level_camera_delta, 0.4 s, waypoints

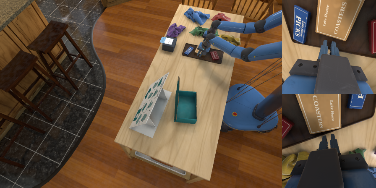R 509 1258 1235, -21 98 4, -88 -20 43, 13. L 446 1259 1107, -16 98 14, 88 20 -43, 13. Base. Camera 1296, -6 87 49, 100 7 0

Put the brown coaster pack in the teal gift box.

R496512490500500500500 L506510510500500500500 B500500500
